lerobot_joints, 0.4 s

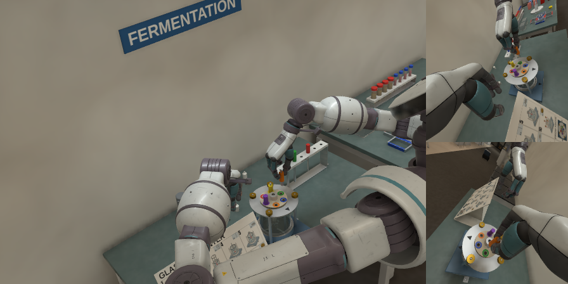R joints 70 37 -57 111 80 -74 -17, 596 -3 309, 0 -1 -100, 17 98 -1, 3, tips 22 41 153, 25 74 154, 9 56 79. L joints 82 71 -71 122 82 -56 2, 580 243 332, 0 1 -100, -67 74 1, 30, tips 22 -33 153, 34 -84 155, 9 -83 154. Torso joints 543. Base. Camera -386 929 1378, 70 -46 -55, -61 -78 -12
{"right_j1.pos": 70.3, "right_j2.pos": 37.1, "right_j3.pos": -56.8, "right_j4.pos": 110.8, "right_j5.pos": 80.0, "right_j6.pos": -74.3, "right_j7.pos": -17.0, "right_grip.pos": 3, "right_thumb_x.pos": 21.9, "right_thumb_y.pos": 41.3, "right_thumb_z.pos": 152.7, "right_index_x.pos": 25.0, "right_index_y.pos": 73.7, "right_index_z.pos": 154.5, "right_middle_x.pos": 8.7, "right_middle_y.pos": 55.9, "right_middle_z.pos": 78.8, "left_j1.pos": 81.7, "left_j2.pos": 71.1, "left_j3.pos": -71.1, "left_j4.pos": 121.9, "left_j5.pos": 82.0, "left_j6.pos": -56.0, "left_j7.pos": 2.2, "left_grip.pos": 26, "left_thumb_x.pos": 21.5, "left_thumb_y.pos": -32.7, "left_thumb_z.pos": 153.3, "left_index_x.pos": 34.1, "left_index_y.pos": -83.5, "left_index_z.pos": 154.6, "left_middle_x.pos": 9.4, "left_middle_y.pos": -83.5, "left_middle_z.pos": 154.1, "t1.pos": 542.9, "forward.pos": 0.0, "left.pos": 0.0, "turn_left.pos": 0.0}

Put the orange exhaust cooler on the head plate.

{"right_j1.pos": 68.6, "right_j2.pos": 33.0, "right_j3.pos": -60.2, "right_j4.pos": 111.6, "right_j5.pos": 74.2, "right_j6.pos": -72.2, "right_j7.pos": -12.7, "right_grip.pos": 0, "right_thumb_x.pos": 26.1, "right_thumb_y.pos": 62.8, "right_thumb_z.pos": 145.6, "right_index_x.pos": 27.7, "right_index_y.pos": 52.5, "right_index_z.pos": 146.3, "right_middle_x.pos": 8.8, "right_middle_y.pos": 55.1, "right_middle_z.pos": 78.8, "left_j1.pos": 81.7, "left_j2.pos": 71.1, "left_j3.pos": -71.2, "left_j4.pos": 122.0, "left_j5.pos": 81.9, "left_j6.pos": -56.0, "left_j7.pos": 2.4, "left_grip.pos": 26, "left_thumb_x.pos": 21.3, "left_thumb_y.pos": -32.5, "left_thumb_z.pos": 153.3, "left_index_x.pos": 33.3, "left_index_y.pos": -84.0, "left_index_z.pos": 155.1, "left_middle_x.pos": 8.8, "left_middle_y.pos": -83.4, "left_middle_z.pos": 153.8, "t1.pos": 542.9, "forward.pos": 0.0, "left.pos": -0.1, "turn_left.pos": 0.0}
